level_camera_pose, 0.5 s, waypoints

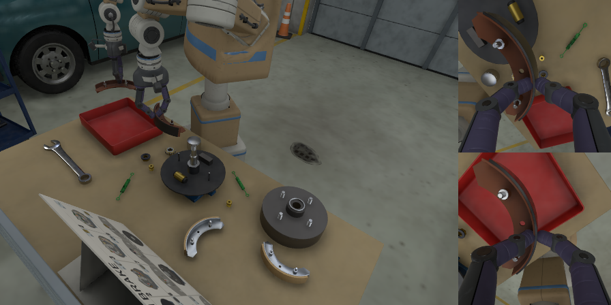R -375 559 1037, 2 99 -10, -9 10 99, 0, tips 0 -7 145, 0 9 146. L -176 488 718, 0 100 0, -90 0 -44, 0, tips 0 8 145, 0 -8 146. Base. Camera 744, 5 65 76, 100 -8 0
R406640509502599490491510599000t500500500i500500500 L456622430500600500410500456000t500500500i500500500 B500500500

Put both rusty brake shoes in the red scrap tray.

R406661509501599490490510599000t500529479i500455465 L456622429500600500410500456000t500470481i500545462
